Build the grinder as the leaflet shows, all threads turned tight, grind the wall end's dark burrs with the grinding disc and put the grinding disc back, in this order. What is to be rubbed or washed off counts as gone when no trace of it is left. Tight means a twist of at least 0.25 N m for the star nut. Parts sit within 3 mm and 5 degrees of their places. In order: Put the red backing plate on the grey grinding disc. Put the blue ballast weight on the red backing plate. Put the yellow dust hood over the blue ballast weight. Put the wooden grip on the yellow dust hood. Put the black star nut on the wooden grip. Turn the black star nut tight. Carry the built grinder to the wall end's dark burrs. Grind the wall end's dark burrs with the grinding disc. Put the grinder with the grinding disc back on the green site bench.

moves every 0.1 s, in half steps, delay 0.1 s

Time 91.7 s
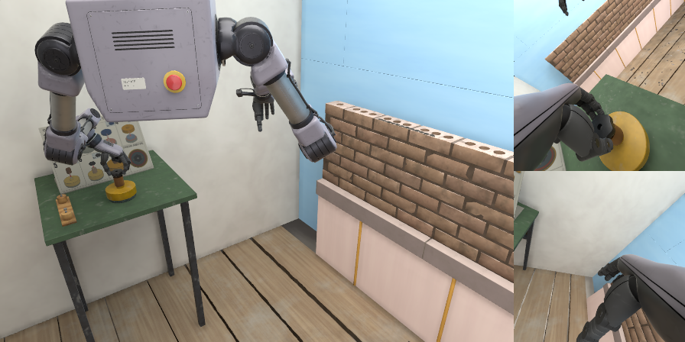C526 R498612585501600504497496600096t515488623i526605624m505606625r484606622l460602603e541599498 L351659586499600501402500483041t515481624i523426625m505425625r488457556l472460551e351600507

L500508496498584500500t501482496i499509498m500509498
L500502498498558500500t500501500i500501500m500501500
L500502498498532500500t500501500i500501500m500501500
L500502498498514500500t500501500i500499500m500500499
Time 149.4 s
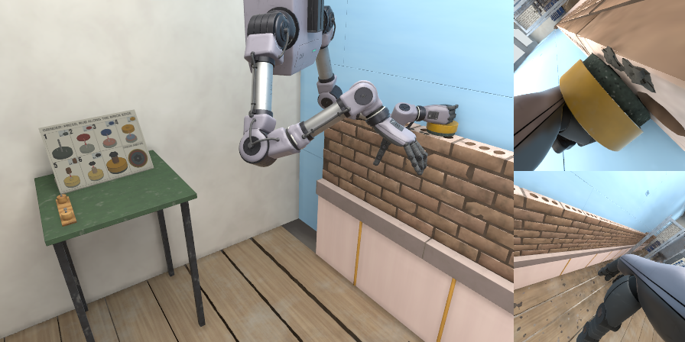C526 R596611483503600497588496453096t515488623i526605624m505606625r484606622l460602603e498599490 L700625632579501562439493579000t515451620i521446624m505454624r489456619l467430609e577608655

L431516593l500502500
L433514589
L431514583
L429514587
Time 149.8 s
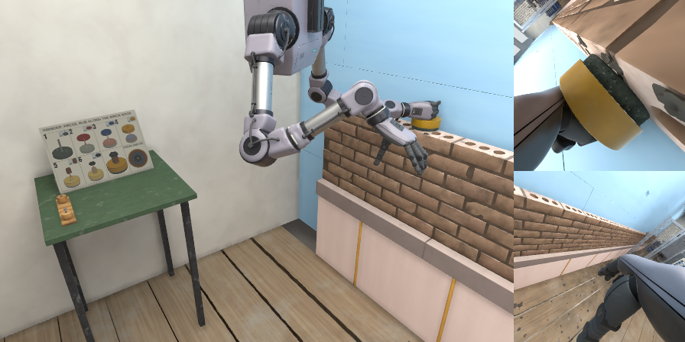C526 R595612484503600497588496453096t515488623i526605624m505606625r484606622l460602603e498599490 L689625650577500564436492577000t515451620i521445624m505454624r489456619l467430609e568604671

L433512589
L431514587
L429514583
L427514583
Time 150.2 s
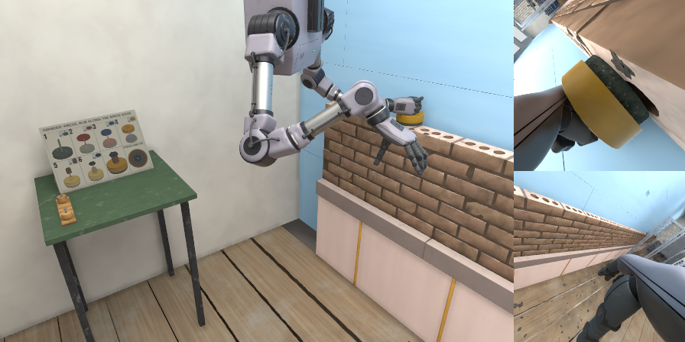C526 R596612484503600497588496453096t515488623i526605624m505606625r484606622l460602603e498599490 L678625669576500565435493576000t516451620i521445624m505454624r489456619l467430609e561593690

L429512585508506498500
L437512583
L441514573
L451512557508504494500
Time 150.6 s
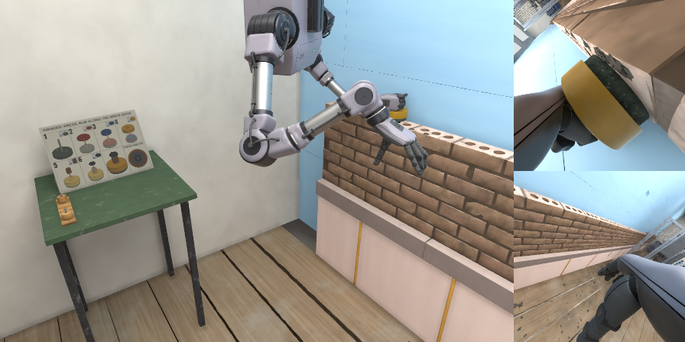C526 R595612484503600497588496453096t515488623i526605624m505606625r484606622l460602603e498599490 L666626685577501564436493577000t515451620i521445624m505454624r489456619l467430609e559575707

L470514518500504490500
L490514480492504488500
L513514444496504490500
L531512414l500503501
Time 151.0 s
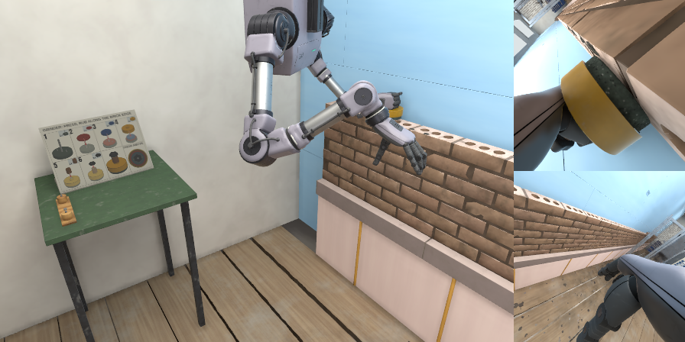C526 R595612485503600498588496453096t515488623i526605624m505606625r484606622l460602603e498599490 L664626688577502563437498577000t515452620i521446624m505454624r489456619l467428609e559571709

L541510398
L543512398
L543512404498494490500l500503500
L545512404
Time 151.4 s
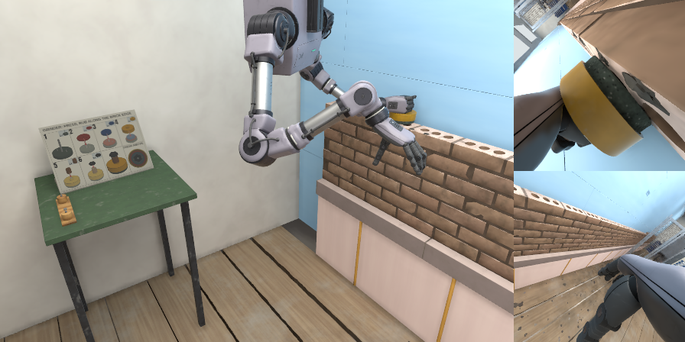C526 R595612485503600497588496453096t515488623i526605624m505606625r484606622l460602603e498599490 L677626668579502561439498579000t515452620i521447624m505454624r489456619l467428609e561589695

L545512402
L545512402
L543514402
L547514405
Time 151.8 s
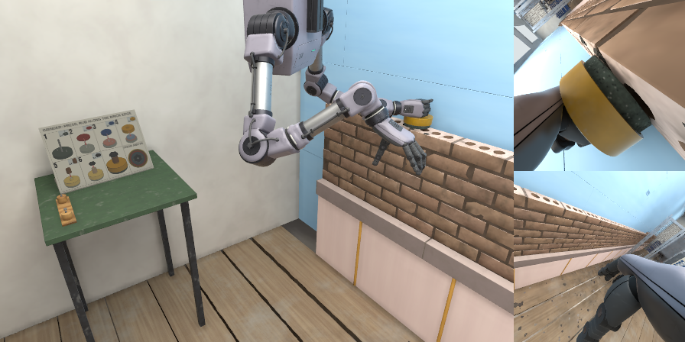C526 R595612485503600497588496453096t515488623i526605624m505606625r484606622l460602603e498599490 L686626652580503560440498580000t515452620i521447624m505454624r489456619l467428609e565599681

L547512409
L547512409
L537512410
L523512432
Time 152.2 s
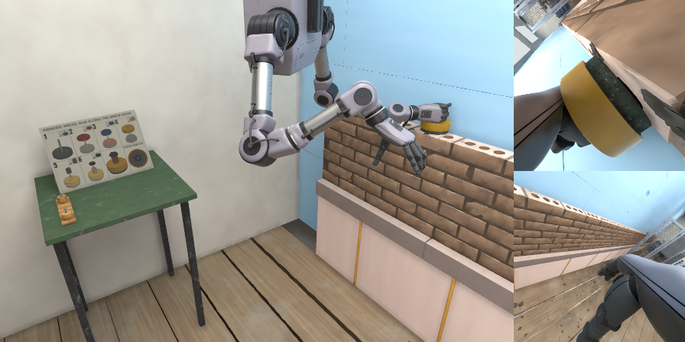C526 R595612484503600497588496453096t515488623i526605624m505606625r484606622l460602603e498599490 L699625635580501560440499580000t515452620i521447624m505455623r489456619l467428609e574607662

L506514458
hold
hold
hold
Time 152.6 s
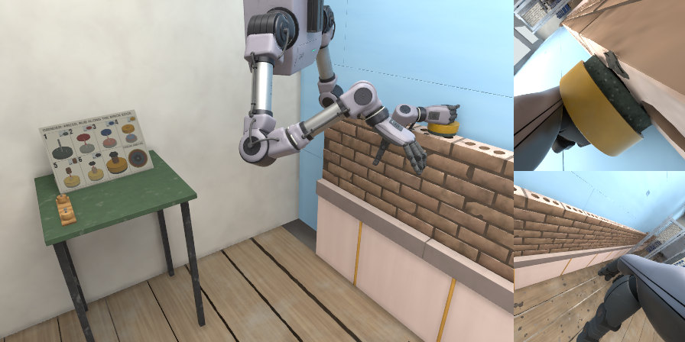C526 R595612485503600497588496453096t515488623i526605624m505606625r484606622l460602603e498599490 L702625630580501560440498580000t515452620i521447624m505455623r489456619l467428609e578608654

L480514504508492496500
L472514524518492502500
L460514544
L453516553l500502500
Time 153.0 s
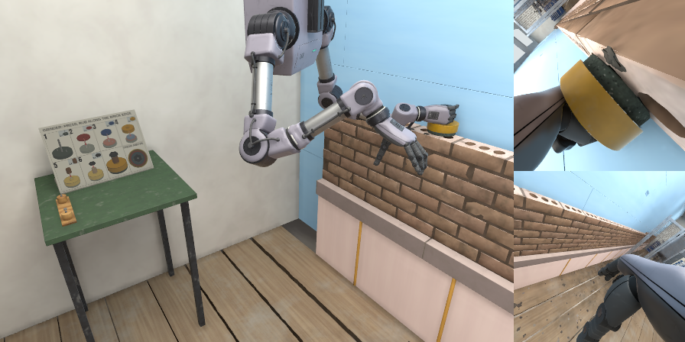C526 R596611483503600497588496453096t515488623i526605624m505606625r484606622l460602603e498599490 L701625632579501562439493579000t516451620i521445624m505454624r489456619l467429609e577608655

L464516528498500490500
L482514494490502486500t505472483l500502500
L500514466494502490500
L513514448l500503500
